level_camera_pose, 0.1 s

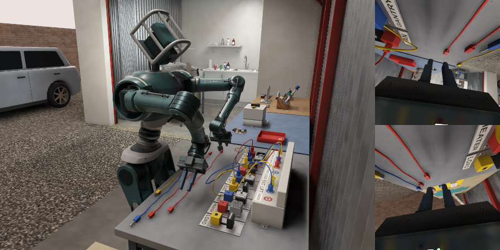R -6 521 930, -30 68 -67, 90 -4 -44, 24. L 208 522 1425, 29 68 68, -93 4 36, 24. Base. Camera 603, 0 28 96, 100 -1 0
R498630483470568433590496456024 L552630606529568568407504536024 B500500500

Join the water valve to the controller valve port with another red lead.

R492636483468562428591499459024 L549636611531562572408501539024
